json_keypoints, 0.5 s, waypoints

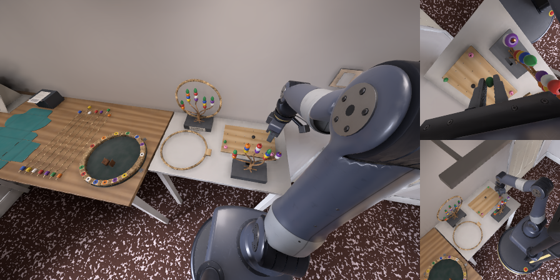R 445 -12 204, 0 1 -100, -89 45 0, 16. Base. Camera 13 168 714, 58 12 -81, 20 -98 0
{"arm": {"points": [445.0, -12.3, 324.3, 461.3, -19.8, 204.2, 428.8, -3.5, 204.3]}, "base": [0.0, 0.0, 0.000]}

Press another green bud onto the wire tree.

{"arm": {"points": [371.6, -42.7, 373.7, 385.4, -45.7, 253.7, 357.2, -38.3, 253.8]}, "base": [0.0, -0.1, 0.000]}
